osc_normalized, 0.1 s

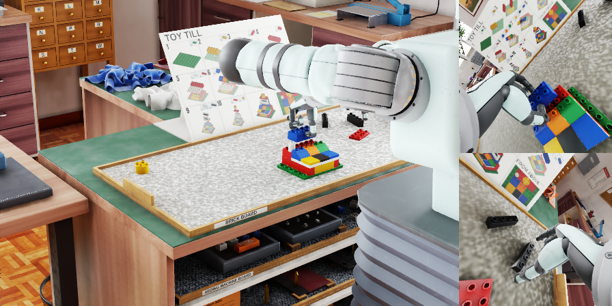R 625 -336 44, 0 0 -100, 97 -24 0, 54, tips 13 -6 104, 13 84 105, 5 37 62. L 500 -23 79, 0 1 -100, -100 -4 0, 17, tips 14 -18 91, 14 -58 92, 6 -37 53. Camera -785 1135 723, 75 -55 -37, -59 -81 1

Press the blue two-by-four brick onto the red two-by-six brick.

[0.000, 0.000, 0.000, 0.000, 0.000, 0.000, -0.33, 0.000, 0.000, 0.000, 0.000, 0.000, 0.000, 0.000, 0.000, 0.000, 0.001, 0.000, -0.019, 0.000, 0.000, 0.000, 0.97, 0.000, 0.000, 0.000, 0.000, 0.000, 0.000, 0.000, 0.000, 0.000]
